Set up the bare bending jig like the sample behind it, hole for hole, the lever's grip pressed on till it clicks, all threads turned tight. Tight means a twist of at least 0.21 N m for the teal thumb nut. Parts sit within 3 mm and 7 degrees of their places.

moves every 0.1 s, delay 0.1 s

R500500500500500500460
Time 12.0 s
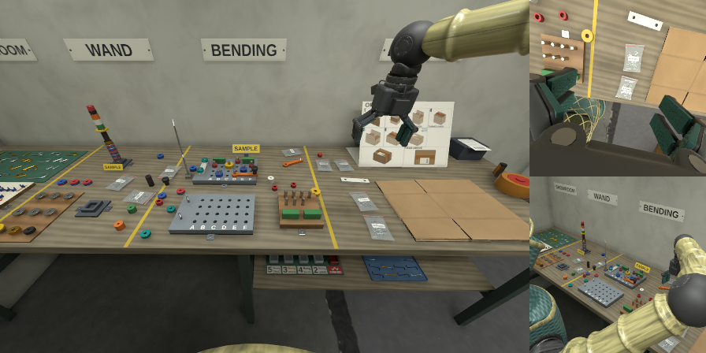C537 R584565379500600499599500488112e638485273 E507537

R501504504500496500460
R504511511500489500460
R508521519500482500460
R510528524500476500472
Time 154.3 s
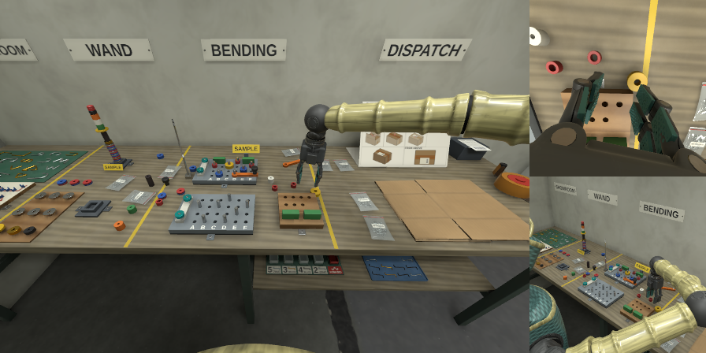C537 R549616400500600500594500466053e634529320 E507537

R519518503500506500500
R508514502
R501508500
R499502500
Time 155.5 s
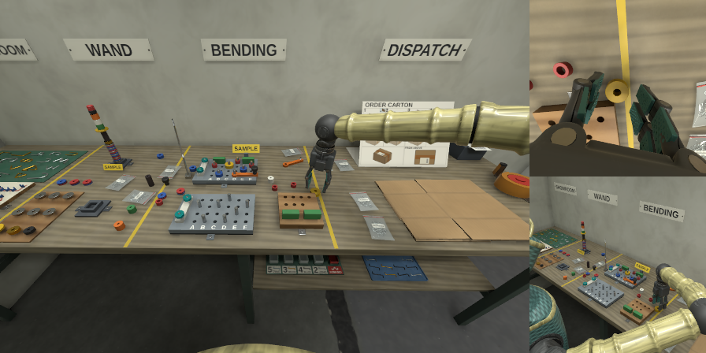C537 R554622401500600500592500461052e637531319 E507537

R498509497
R499513498e501507503
R499514500e500508504
R500511500e500506503
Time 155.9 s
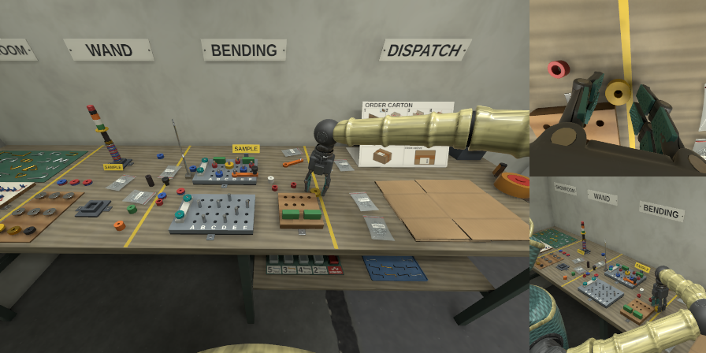C537 R554627400500600500592500461052e637534320 E507537

R500505500
hold
hold
R499500500500500500460
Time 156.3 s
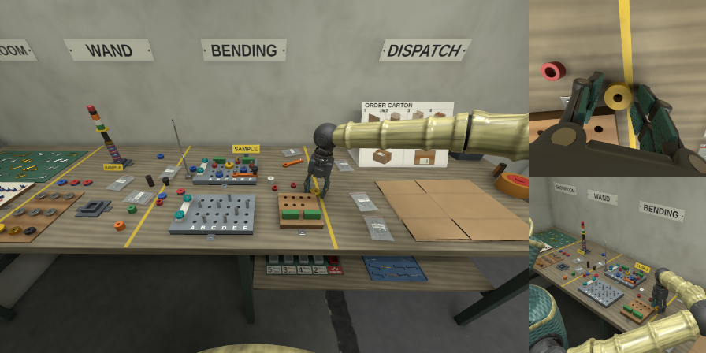C537 R554629400500600500592500461053e637535320 E507537

R499500500500500500460
R500499499500500499460
R500499500500500499490
R499500500500500500490
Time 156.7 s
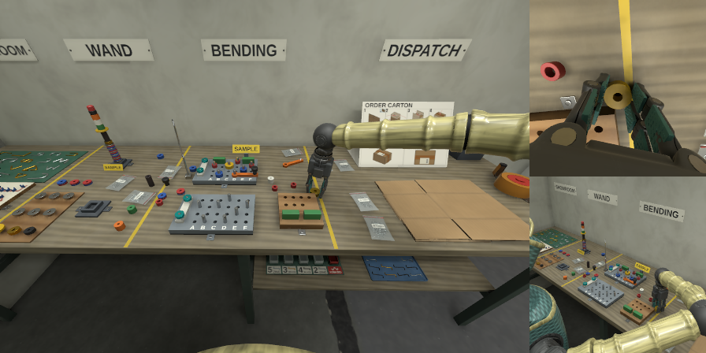C537 R554629400500600500592500461036e636534320 E507537

R500500500500500500490
hold
hold
hold
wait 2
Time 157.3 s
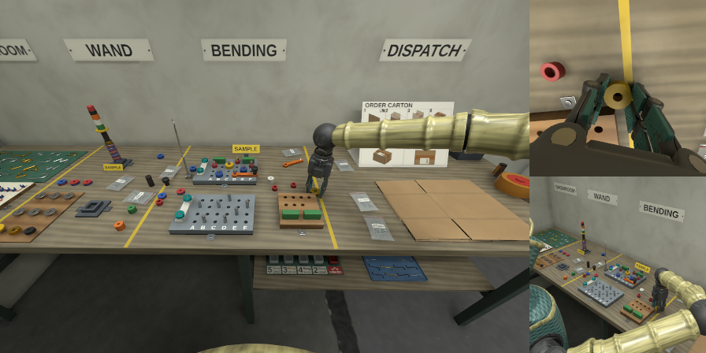C537 R554629400500600500592500461036e636534320 E507537

R499487499
R497473499e501490494
R492460497e498485494
R485455496e494480495
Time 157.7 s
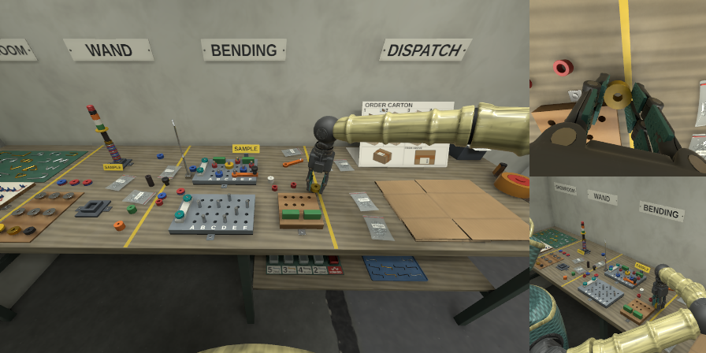C537 R553621399500600500592500461036e636532319 E507537

R474457493500500500500e486478500
R463466490e480480505
R454479488e475484510
R449488487e471487514
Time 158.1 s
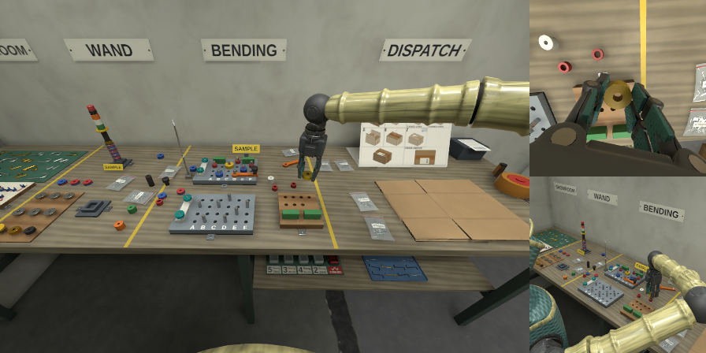C537 R540604396500600500592500461036e631523319 E507537

R447495486e468490516
R447499486e467492516
R447502486e466494516
R447504486e464495516
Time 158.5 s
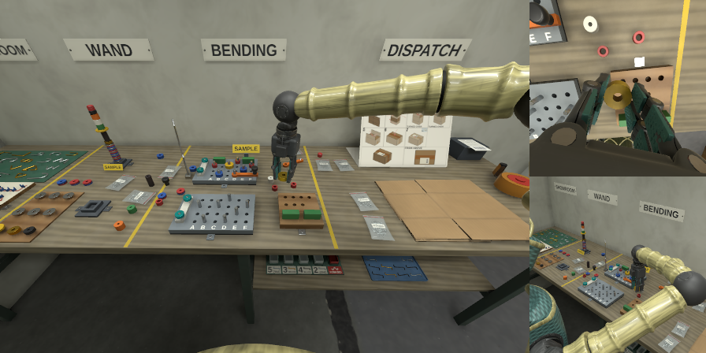C537 R514602390501600500592500461036e613517327 E507537

R447505486e463496516
R447505486e462497515
R448506486e461498514
R448507486e460499513
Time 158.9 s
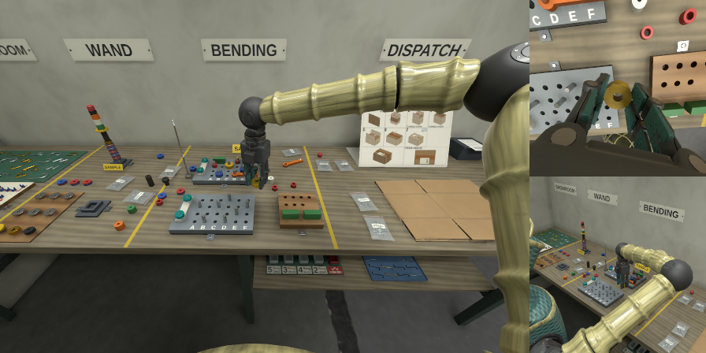C537 R493604384501600500592499461036e600516333 E507537

R448507486e459500512
R449508487e459502511
R456510488e463503509
R464511490500500501500e469503507
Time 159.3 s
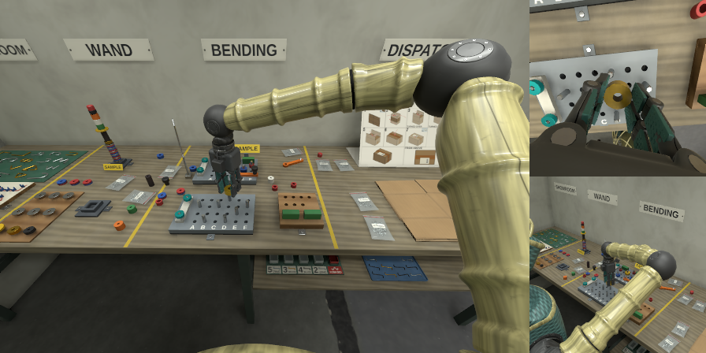C537 R469608378501600500592499461036e577516339 E507537

R477511494e481505506
R488510497
R496506499
hold
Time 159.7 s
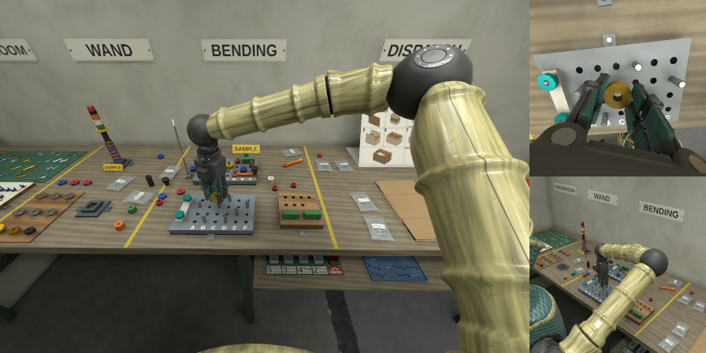C537 R462613376500600500592500461036e571518341 E507537

hold
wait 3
R501500500
hold
hold
